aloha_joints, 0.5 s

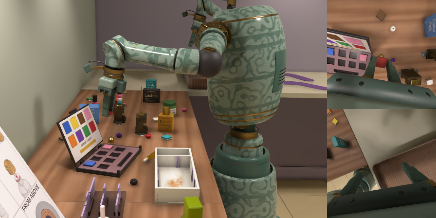R joints 84 68 -46 133 141 -130 90, 409 -281 239, 25 9 -97, 34 -94 0, 110. L joints 119 118 -101 102 116 -105 30, 281 643 114, 17 4 -98, 22 -97 0, 28. Torso joints 256. Base. Camera -485 1662 499, 46 -84 -28, -88 -48 2
[2.083, 2.059, -1.766, 1.780, 2.028, -1.826, 0.530, 0.25, 1.474, 1.192, -0.811, 2.325, 2.463, -2.272, 1.562, 1.00, 0.256, 0.000, 0.000, 0.000]

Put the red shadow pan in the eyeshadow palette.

[2.142, 2.215, -1.781, 1.666, 1.986, -1.838, 0.287, 0.21, 1.471, 1.191, -0.810, 2.325, 2.459, -2.271, 1.561, 1.00, 0.256, 0.000, 0.000, 0.000]
